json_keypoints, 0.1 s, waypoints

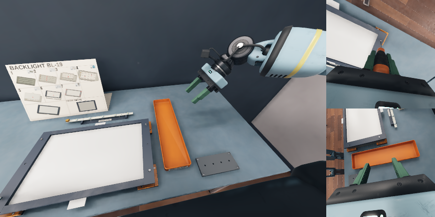R 516 -195 215, 1 64 -77, 100 0 1, 62. L 318 479 202, 1 0 -100, -20 98 0, 29. Base. Head -10 45. Camera 182 -14 492, 70 -13 -70, -18 -98 0
{"right": {"points": [515.3, -272.5, 306.6, 474.9, -195.3, 214.4, 557.4, -195.2, 215.3]}, "left": {"points": [317.3, 478.8, 321.8, 313.4, 503.3, 201.9, 323.0, 455.2, 201.8]}, "base": [0.0, 0.0, 0.000], "head": [-0.178, 0.780]}

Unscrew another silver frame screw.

{"right": {"points": [515.9, -272.6, 306.8, 474.8, -195.7, 214.6, 557.2, -194.7, 215.4]}, "left": {"points": [317.2, 478.3, 320.7, 318.1, 488.1, 200.7, 317.6, 468.1, 200.7]}, "base": [-0.2, 0.0, -0.001]}
